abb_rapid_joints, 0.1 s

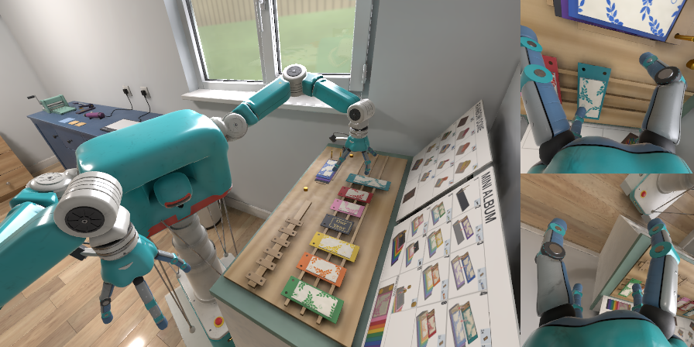R joints 87 45 -46 98 -85 116 162, 456 -163 208, -1 -1 -100, 0 100 -1, 126, tips 0 -73 123, 72 0 123, 0 72 123, -72 0 123. L joints 34 110 -47 94 109 -73 -15, 351 615 67, -1 0 -100, -97 23 1, 110, tips 0 62 123, 96 0 109, 0 -61 123, -96 0 109. Torso joints 323. Base. Camera 814 -109 611, -70 44 -56, 60 79 -13
T_ROB_R: MoveAbsJ [87.2,45.2,-45.5,97.7,-84.6,115.9,161.7], vmax, fine, tool0;
T_ROB_R: g_MoveTo 126.1;
T_ROB_R: Set_thumb [0.0,-72.6,123.2];
T_ROB_R: Set_index [72.4,0.0,123.3];
T_ROB_R: Set_middle [0.0,72.4,123.3];
T_ROB_R: Set_ring [-72.4,0.0,123.3];
T_ROB_L: MoveAbsJ [34.4,110.1,-47.1,94.3,109.3,-73.0,-15.4], vmax, fine, tool0;
T_ROB_L: g_MoveTo 109.5;
T_ROB_L: Set_thumb [0.0,61.6,123.1];
T_ROB_L: Set_index [96.1,0.0,108.5];
T_ROB_L: Set_middle [0.0,-61.3,123.3];
T_ROB_L: Set_ring [-95.8,0.0,108.9];
Set_torso [323.4];
Set_base [0.0,0.0,0.0];

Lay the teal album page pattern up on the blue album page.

T_ROB_L: MoveAbsJ [36.8,102.9,-45.2,91.1,103.7,-76.5,-20.8], vmax, fine, tool0;
T_ROB_L: g_MoveTo 109.6;
T_ROB_L: Set_thumb [0.0,62.1,122.8];
T_ROB_L: Set_index [96.3,0.0,109.2];
T_ROB_L: Set_middle [0.0,-61.7,123.2];
T_ROB_L: Set_ring [-95.7,0.0,109.0];
Set_base [-0.1,0.0,0.0];
